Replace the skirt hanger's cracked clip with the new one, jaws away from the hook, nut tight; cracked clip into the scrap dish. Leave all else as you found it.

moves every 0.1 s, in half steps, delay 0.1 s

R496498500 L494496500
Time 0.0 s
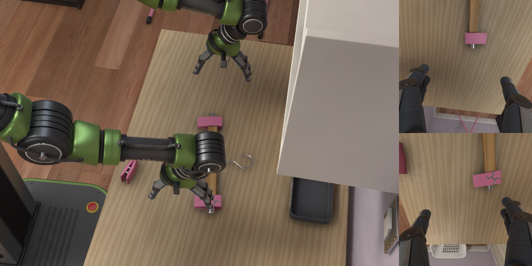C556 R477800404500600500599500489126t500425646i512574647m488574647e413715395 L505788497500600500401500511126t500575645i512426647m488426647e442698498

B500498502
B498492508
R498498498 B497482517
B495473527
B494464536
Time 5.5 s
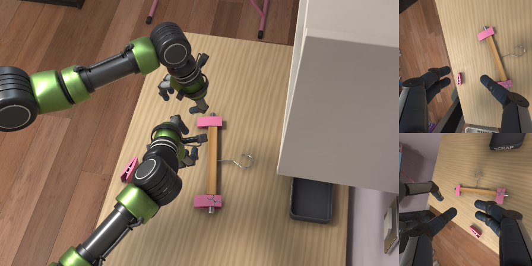C556 R481752418526575561512560421034t500474646i512526646m488526646e410734307 L481758446481596522588527461054t500536646i512465647m488465646e395706409

R464366480566534556500 L573456414464440470500
R468376478560526550500 L564458426466450474500
R472392478552520544500 L554462438470460478500
R476414480542514534500 L540468452476470482500
R482434484532510526500 L530474462480478486500
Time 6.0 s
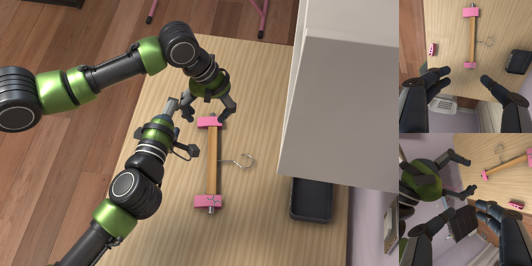C556 R475729415518554582475583450036t500473646i512526647m488526647e403734300 L494751431494600498599506489054t500536646i512465647m488465646e398704407

R488458490520506514500 L516482476
R492480494 L506490488492494496500
hold
R496498500500500500500
hold
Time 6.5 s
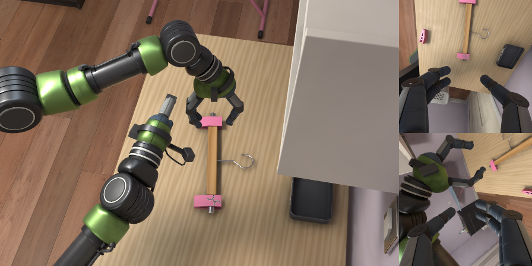C556 R473722413516546587466586461036t500473646i512526647m488526647e400734297 L498748427499599489600500497054t500536646i512465647m488465646e399703407

hold
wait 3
R496498500 L496498498
R494498500 L494498498
hold
hold
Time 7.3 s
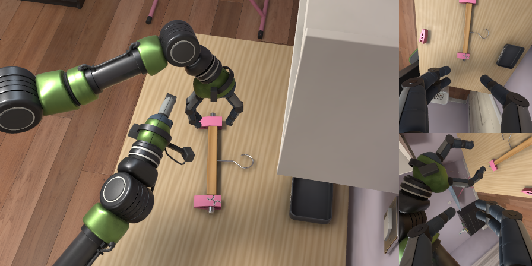C556 R473722413516546587466585461036t500473646i512526647m488526647e400734297 L498748427499599489600500496054t500536646i512465647m488465646e398704407

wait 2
R498500498 L498500500
R498508498e502510502 L498506500e502506500
R498518498e502520502 L498518500e502518500
R498532500e502534504 L496532500e502532500
R498544500e502544502 L498544500e502542500
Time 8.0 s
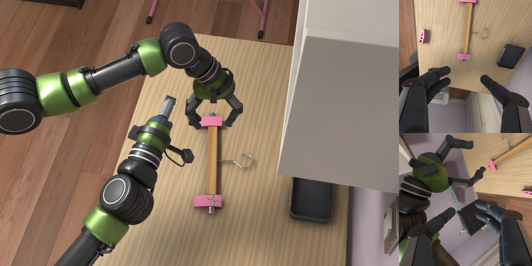C556 R473725413516546587466585461036t500473646i512526647m488526647e400736297 L497751427499599489600500496054t500536646i512465647m488465646e398706407

R498554500e502552502 L498554500e500550500
R496566500e500556500 L498564500e500554500
R496566500e500556500 L496564498e500556500
R496560500e502556502 L496560498e500556500
R498554500e502556502 L498554498e502554500
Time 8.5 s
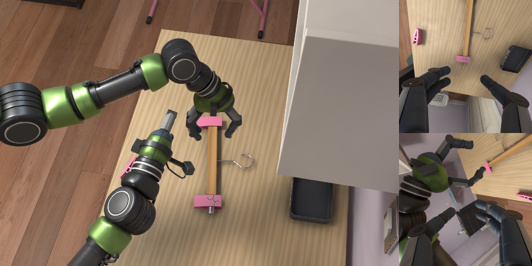C556 R473738413516546587466585461036t500473646i512526647m488526647e400747297 L497764427499599489600500496054t500536646i512465647m488465646e398718407

R498552498e502556504 L498552500e502554500
R498554500e502556502 L498554500e502554500
R498552500e502556502 L498552500e502554500
R498554500e502556502 L498552500e502554500
R498554500e502556502 L498552500e502554500
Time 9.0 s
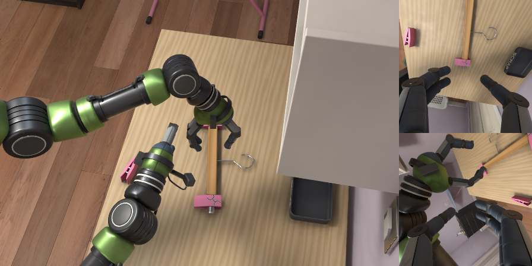C556 R473749413516546587466585461036t500473646i512526647m488526647e400759297 L498775427499599489600500496054t500536646i512465647m488465646e398729407

R498556498e502556502 L496554500e500554500
R496554498e502556502 L496552500e500554500
R496552500e502556502 L496554500e500554500
R496552500e502556502 L498552500e502554500
R498554500e502556502 L498556500e502554500
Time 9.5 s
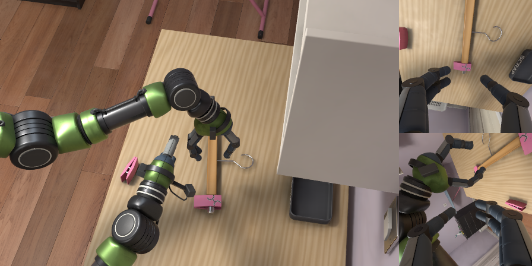C556 R473761413516546587466585461036t500473646i512526647m488526647e400771297 L497787427499599489600500496054t500536646i512465647m488465646e398741407

R498554500e502556502 L498554500e502554500
R498554500e502556502 L498552498e502554500
R498554500e502556502 L498552498e502554500
R498554500e502556502 L498554498e502554500
R498554498e502556502 L498554500e502554500
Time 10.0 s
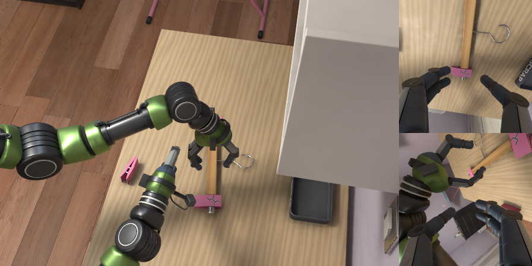C556 R473771413516546587466585461036t500473646i512526647m488526647e400780297 L497797427499599489600500496054t500536646i512465647m488465646e398750407

R498548498e504556504 L498548500e502554500
R498538500e504554504 L498538500e502550502
R498526500e504538504 L498526500e502536500
hold
hold
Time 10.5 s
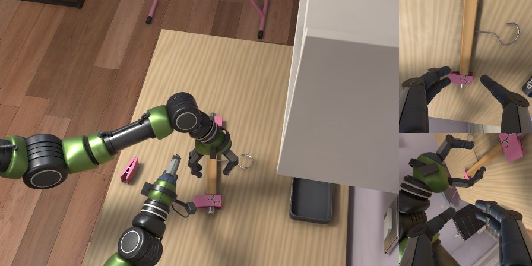C556 R473780413516546587466585461036t500473646i512526647m488526647e400792297 L498806427499599489600500496054t500536646i512465647m488465646e398762407

hold
L494510500502500500500t500496500i500504500m500504500
L492522500t500495500i500505500m500505500
L492544500502498500500t500495500i500505500m500505500
L494560500t500495500i500505500m500505500
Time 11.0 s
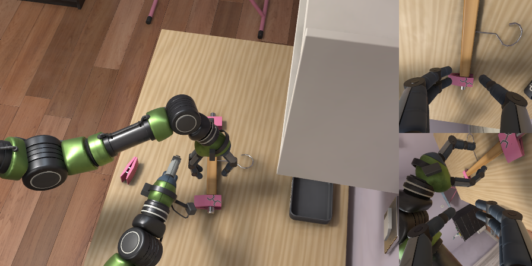C556 R473780413516546587466585461036t500473646i512526647m488526647e400792297 L497808427499600490600500496047t500533646i512468647m488468646e398762407

L496566500t500495499i500504499
L498562500t500498500i500503500
L498552500t500495499i500504499m500503499
L498540500t500500501i500501500m500501500
L498524500t500501500
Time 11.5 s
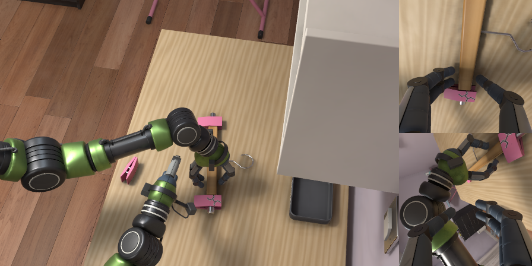C556 R473780413516546587466585461036t500473646i512526647m488526647e400792297 L497820427499600490600500497036t500527645i512473646m488473646e397763406

hold
Lt500501500m500499500
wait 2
Lt500495500i500505500m500504500
R496498500
L498498500500500498500t500495500m500504500
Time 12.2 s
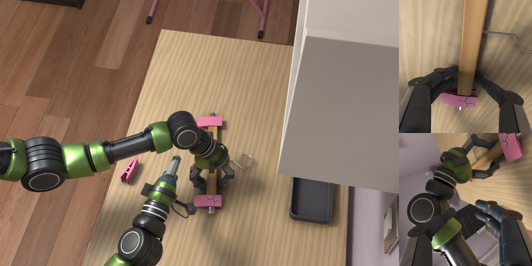C556 R473780413516546587466585461036t500473646i512526647m488526647e400792297 L497823427499600490600500497032t500525645i512476646m488475646e397763406

R494498500 Lt500495500i500505500m500504500
Lt500495500m500504500
Lt500498500i500504500m500504500
R496496500498500500500 Lt500501500i500499500m500504500
L498498500t500494498i500504499m500503499
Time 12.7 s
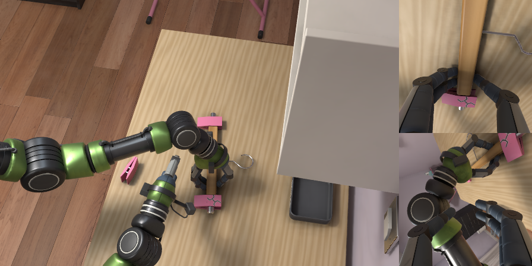C556 R472780413516546587466585461036t500473646i512526647m488526647e400792297 L497823427500600490600499497025t500522646i512479647m488479647e397764406

R496496500 Lt500485494i500510496m500508497
L498496500498500500500t500477490i500517494m500514495
R496498498 L498486502494500500500t500477490i500518493m500517494
R494498498 L496472504488500500500
L488458510480502500500
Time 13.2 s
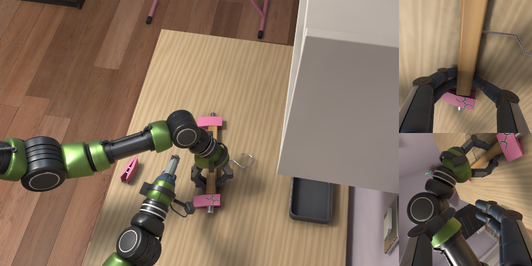C556 R472780413516547587466585460036t500473646i512526647m488526647e400792297 L497822427500599489600500497022t500519644i512480646m488480646e397763407

L478448518474504500500t500479491
R496496500 L468440526470506500500
L458436534468508498500
L452436540468510496500
L448440544470510494500
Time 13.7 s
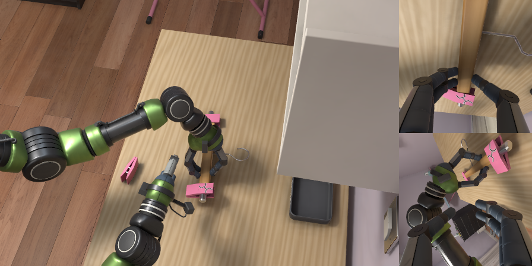C556 R472779413516547587466585460036t500473646i512526647m488526647e400792297 L492811431500595470600498494022t500519644i512480646m488479646e396762413

L448442546470508494500
R498498500500500498500 L448446548470508492500i500517494m500516494
L450450546472506490500t500486495i500523491m500507498
L454456544474504488500i500525489
L462464538478502490500
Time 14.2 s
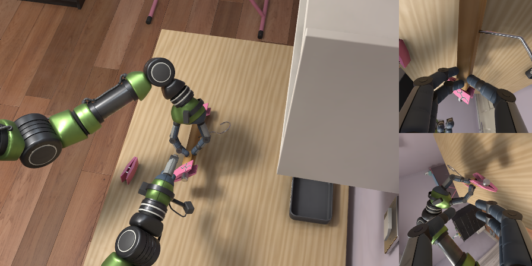C556 R472779413516547587466585460036t500473646i512526647m488526647e400792297 L481799441504586449599490489008t500511642i512480647m488492642e390762424

L468472532482502492500t500486494i500527488m500504499
L480482520
R498500498
hold
hold
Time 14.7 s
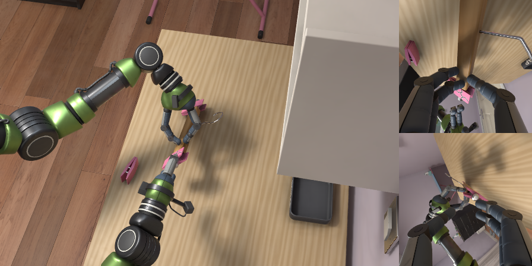C556 R471779413516547587466585460036t500473646i512526647m488526647e400792297 L477796445506582443598485489008t500511643i512480648m488493642e388762427

hold
hold
Li500528487m500503500
hold
L500498498
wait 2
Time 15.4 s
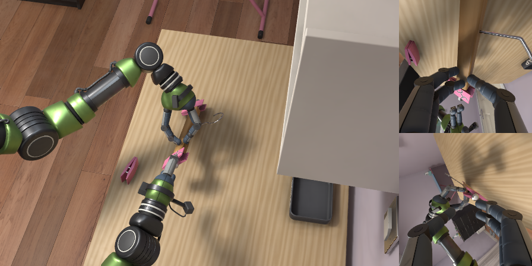C556 R471780413516547587466585460036t500473646i512526647m488526647e400792297 L477796445506582443598485489008t500512643i512480648m488493643e388762427

hold
L498504496504500504500t500485495i500529486
L500512492510502508500
L500522488516504514500
L502530486520504520500
L502536486522504524500
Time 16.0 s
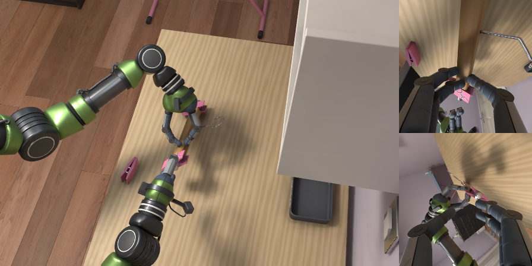C556 R471779413516547587466585460036t500473646i512526647m488526647e400792297 L477798444501585447599491487008t500512644i512480648m488494643e390761426

L500540486524506526500
L498542486526506526500
L496544488526506526500t500485493i500530485m500501500
L496546488526506526500
L494544490526506524500
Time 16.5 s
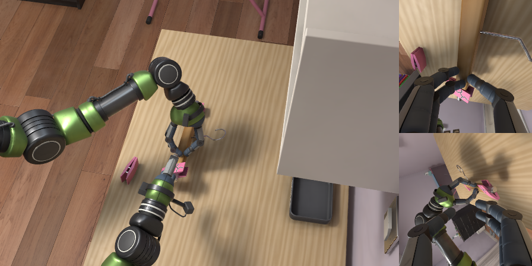C556 R472780413516547587466585460036t500473646i512526647m488526647e400792297 L477808442483591463598512484008t500512644i512480648m488494643e395758422

L494544492526506524500
L492542492526504524500
L492536494522504522500
L492528496520504518500
L492520498514504514500
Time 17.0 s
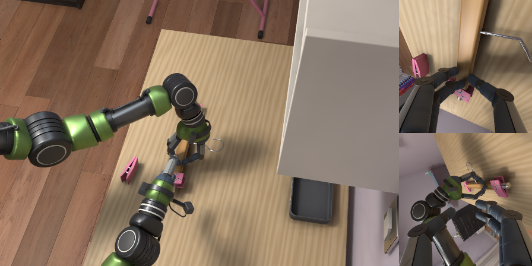C556 R472780413516547587466585460036t500473646i512526647m488526647e400792297 L476816441467592478594530484007t500512644i512480648m488494643e400755418

L492516498512502510500
Li500531484m500500501
hold
hold
hold
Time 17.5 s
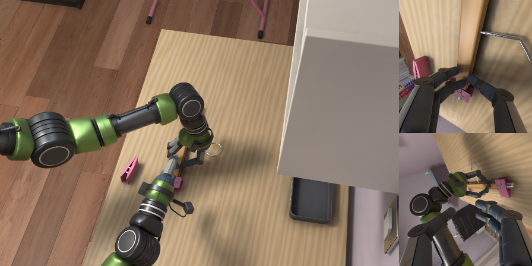C556 R472780413516547587466585460036t500473646i512526647m488526647e400792297 L475820441460591486591538485007t500512644i512480648m488494643e402753416

hold
L498498500t500492497i500517493
Lt500501500i500499500m500501500
Lt500502500i500498500m500498500
Lt500502500i500497500m500497500
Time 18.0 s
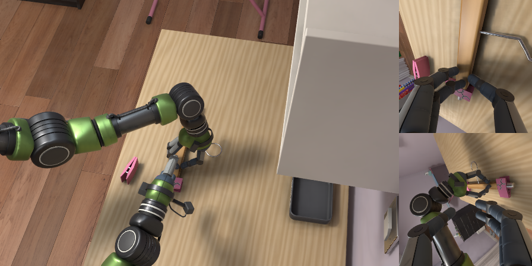C556 R472780413516547587466585460036t500473646i512526647m488526647e400792297 L475820441460591486591538485009t500513644i512479648m488494643e402753417

L496498500500502496500t500503500i500496500m500495500
L494498498500502492500t500509500i500493499m500489501
L490496498502502484500t500514501i500492499m500483503
L490494498502502478500i500495499m500484503
L486494498502504472500t500507501i500498500m500489502
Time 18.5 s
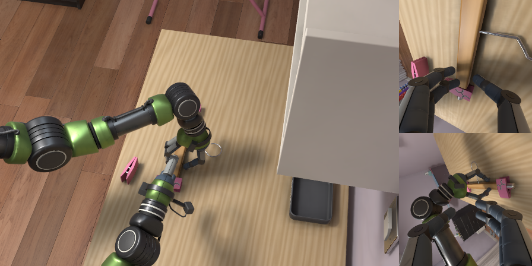C556 R472780413516547587466585460036t500473646i512526647m488526647e400792297 L474819441467593487594531484035t500526645i512471647m488478646e397759415

L486492498502504468500
L486494498502504466500t500502500m500497500
L486494498502504468500i500501500
L488494498502504472500
L490494498502504476500
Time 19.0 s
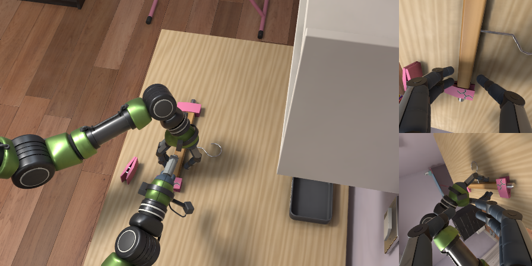C556 R471779413516547587466585460036t500473646i512526647m488526647e400792297 L472818441488599489598510482041t500530645i512471647m488472646e385772412

L492496498502502480500
L492498498502502486500
L494504498
L496512500
L498518500
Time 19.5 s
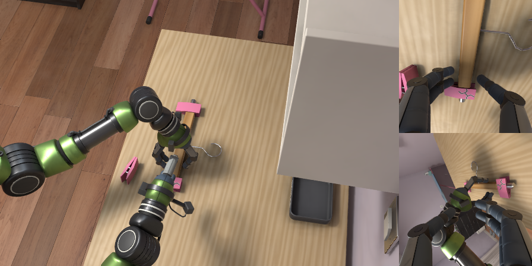C556 R471779413516547587466585460036t500473646i512526647m488526647e400792297 L472818441497600491598501480041t500530645i512471647m488472646e380775410

L498520500
L500518500
L498516498
hold
hold
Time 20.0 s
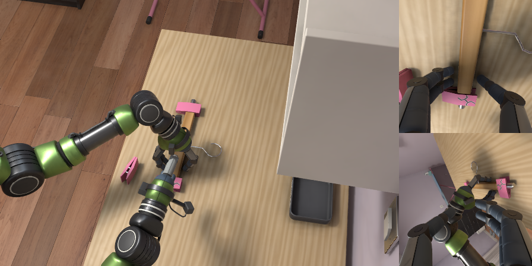C556 R471779413516547587466585460036t500473646i512526647m488526647e400792297 L471823441497600490598501480041t500530645i512471647m488472646e379776410

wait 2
Lt500495500i500506500m500504500
L500498502500500498500
Lt500495500i500506500m500504500
Lt500495500i500506499m500504500
Lt500495500i500506499m500504500
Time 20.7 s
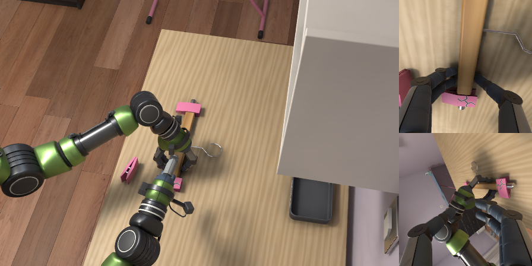C556 R471779413516547587466585460036t500473646i512526647m488526647e400792297 L472823441498600491598500480031t500525645i512477647m488476646e379776410

L498498502t500495500i500505500m500504500
Lt500501500i500499500m500504500
Lt500501500i500499500m500504500
Lt500494498i500505498m500502499
Lt500484494i500512496m500508497
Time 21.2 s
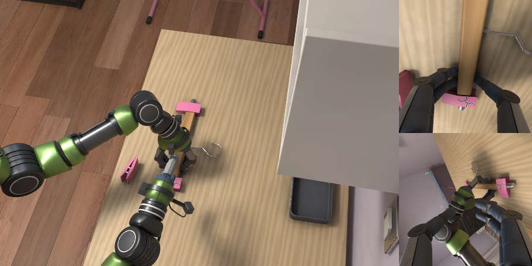C556 R471779413516547587466585460036t500473646i512526647m488526647e400792297 L472823441498600491598500480026t500523646i512479647m488480647e379776410

L498498500t500477491i500517494m500514495
L498498500500500498500t500477490i500519493m500517494
hold
L498496500498500498500
L498488500494500500500
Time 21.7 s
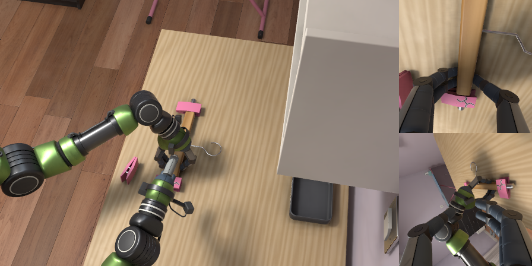C556 R472779413516547587466585460036t500473646i512526647m488526647e400792297 L472823441498600490598500480022t500519644i512480646m488480646e379776410

L500480502490500502500t500479491
L502468504486500504500
L502460504482500504500
L504448504474500504500
L506438504470500504500
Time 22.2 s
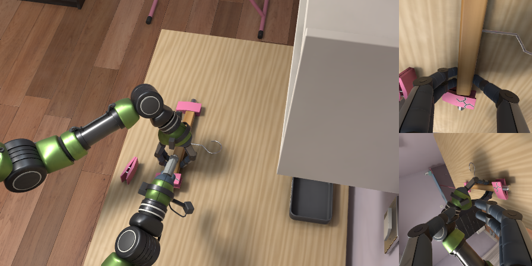C556 R472780413516547587466585460036t500473646i512526647m488526647e400792297 L472819442497599483598500480022t500519644i512480646m488480646e381774413

L510432508466498502500
L512430508466498500500
L514434512466496496500
L514438512466494492500
L512444512468494490500
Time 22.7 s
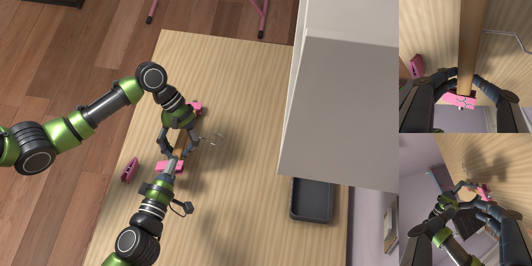C556 R472780413516547587466585460036t500473646i512526647m488526647e400792297 L475805443497591459598495482022t500519644i512480646m488480646e387765422

L510452512472492490500
L508462510478494490500
L506470510482494492500
L502480504488496494500
hold
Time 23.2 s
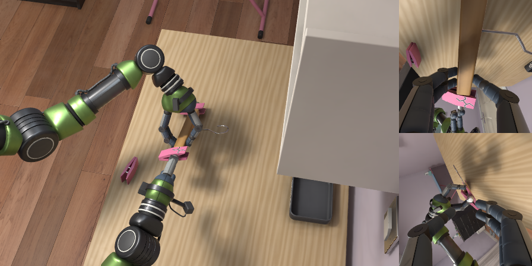C556 R471779413516547587466585460036t500473646i512526647m488526647e400792297 L477797445505583444598487488022t500519644i512480646m488480646e388762427

hold
hold
R502510520500498498500t500504500i500495500m500495500 Li500520493m500518493
R504522542498496494500t500504499i500497499m500497499
R506528556t500511497i500491498m500491498
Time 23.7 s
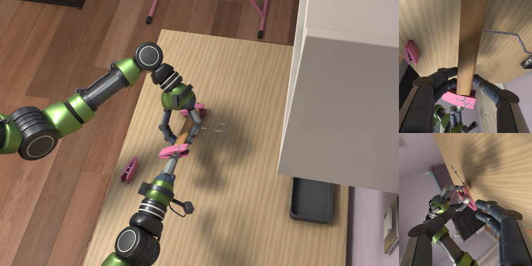C556 R472780414516547587467585460032t500475646i512524647m488524647e401792298 L477795445506581442598485490022t500519644i512480646m488480646e388762427

R506528554t500503499i500498499m500498499
R506522544500498498500t500507498i500494499m500494499
R504518532t500499501i500500501m500500501 L498498500
R502508518t500504500i500497500m500497500
R500504508t500496502i500503501m500503501
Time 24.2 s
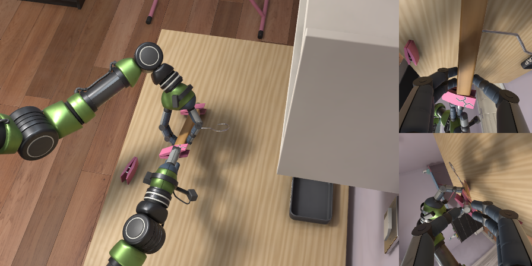C556 R473785424516547587470586459019t500482644i512518646m488518646e405792303 L477796445506581442598485490022t500519644i512480646m488480646e388762427

hold
hold
hold
Rt500499500
hold
Lt500480492
R500498498
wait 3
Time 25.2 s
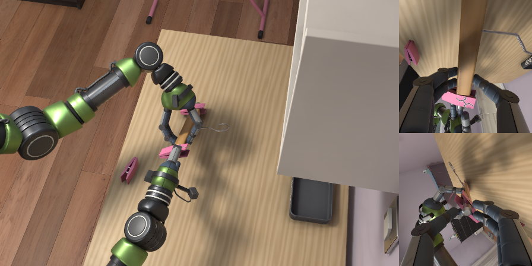C556 R473786425516547587470586458026t500478645i512521646m488521646e406792303 L477796445506581442598485490022t500519644i512480646m488480646e388762427

Rt500505500i500495500m500495500
R498500498502502498500
Rt500505500i500495500m500495500
Rt500505500i500495500m500495500
Rt500505500i500495500m500495500
Rt500505500i500495500m500495500
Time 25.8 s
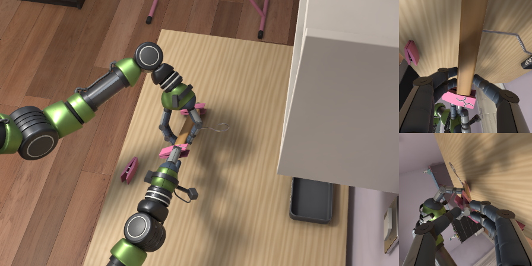C556 R473786425517547587470586459013t500485646i512515647m488515647e406792303 L477796445506581442598485490022t500519644i512480646m488480646e388762427

Rt500499500i500495500m500500499
R498498500500500498500t500505497i500497498m500496498
R498498500498496492500t500514493i500491495m500489495
R498498500498490482500t500521490i500486494m500484494
R498498500496486474500t500516493i500489496m500487495
R498498498494482468500
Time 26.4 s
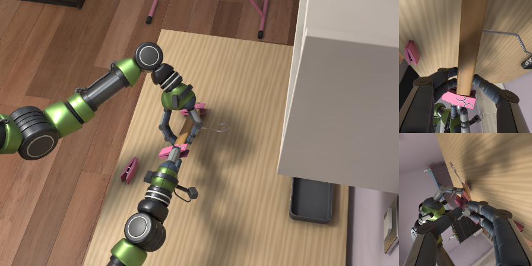C556 R473786425517547587476587458008t500488644i512511646m488513646e406792304 L477796445506581442598485490022t500519644i512480646m488480646e388762427

R498496498494482464500i500489495m500487495
R498496498492480462500t500517492i500487494m500485494
R496498498492480462500t500520490i500485493m500483493
R498498498494480464500t500521490i500484493m500482493
R498498498496486474500i500485493
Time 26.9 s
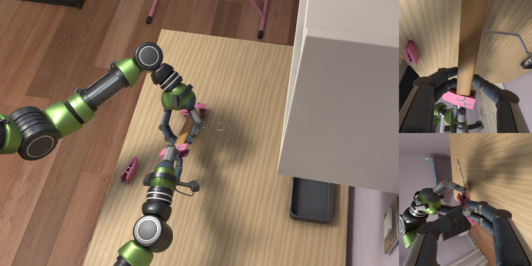C556 R473786425517547587505588452007t500488644i512511646m488513646e408792305 L477796445507581442598485490022t500519644i512480647m488480646e387762427

R498498498498492486500m500482492
hold
hold
hold
R498498498496490484500
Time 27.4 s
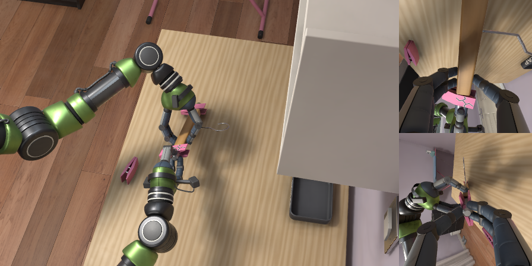C556 R473786425517546587514586451007t500488644i512511646m488513646e408792306 L477796445507581442598485490022t500519644i512480646m488480646e387762427

R498498498494482466500
R496498498490472446500
R496498498488466436500
R494498498486458424500
R496500498481452414500 Lt500481493i500521492m500519492
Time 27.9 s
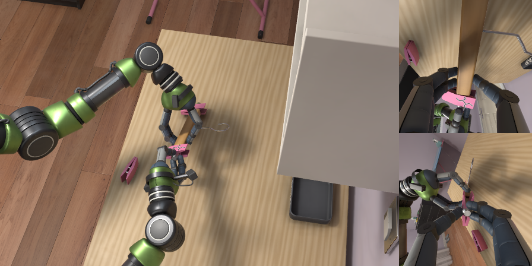C556 R473786425517546587546574451006t500488644i512510645m488513646e411792308 L477796445506581442598485490022t500519644i512480646m488480646e387762427

R496500498479446402500
R496500498477442392500
R496502498475438386500
R496502496475436382500
R496502496475436382500t500520490i500487495m500481491
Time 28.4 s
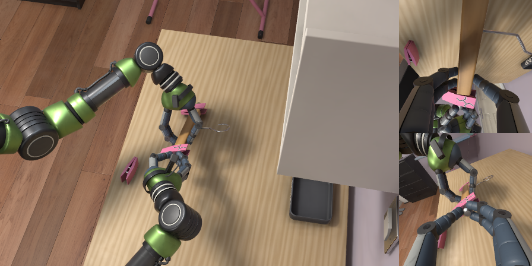C556 R473786425518546587596513474006t500488644i512510645m488513646e418790315 L477796445506581442598485490022t500520645i512481646m488480646e387762427

R496502496475436382500
R496502496473436382500
R498502496473436382500
R500500498473436382500
R500500498473436382500
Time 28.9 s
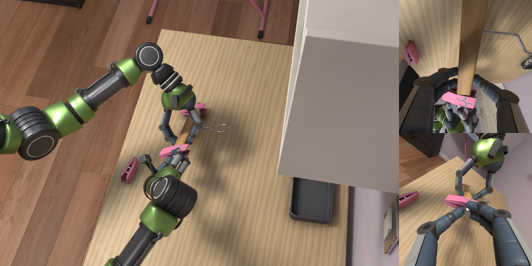C556 R473787425517545587565428524006t500488644i512510645m488513646e423788322 L477796445506581442598485490022t500520645i512481646m488481646e387762427

R500500498473436382500
R500500496473438382500
R502500496475438380500
R502500496475438380500
R502498498475436380500
